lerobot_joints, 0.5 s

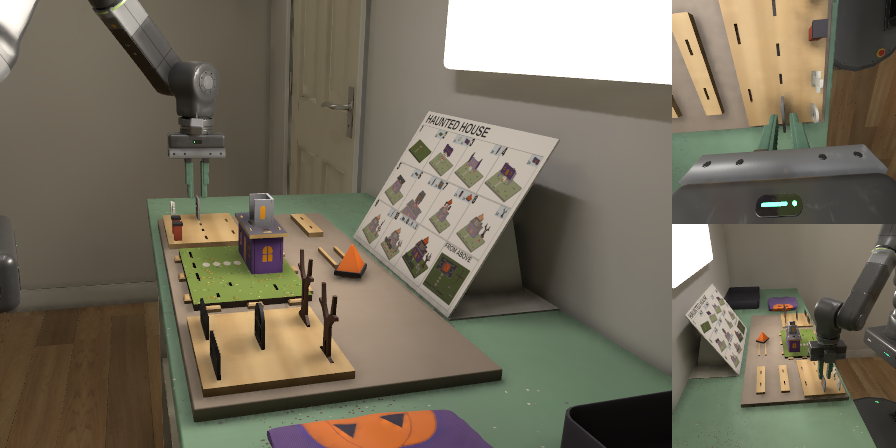R joints -29 45 91 0 44 129, 515 175 82, 0 -1 -100, -99 17 0, 16. Torso joints 477. Base. Camera 165 -1072 366, 46 85 -26, 88 -47 4
{"j1.pos": -28.8, "j2.pos": 44.6, "j3.pos": 91.2, "j4.pos": -0.4, "j5.pos": 44.3, "j6.pos": 128.8, "grip.pos": 15, "t1.pos": 477.2, "forward.pos": 0.0, "left.pos": 0.0, "turn_left.pos": 0.0}

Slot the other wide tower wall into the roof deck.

{"j1.pos": -28.7, "j2.pos": 47.2, "j3.pos": 91.5, "j4.pos": -0.3, "j5.pos": 41.4, "j6.pos": 128.7, "grip.pos": 15, "t1.pos": 477.2, "forward.pos": 0.0, "left.pos": 0.0, "turn_left.pos": 0.0}
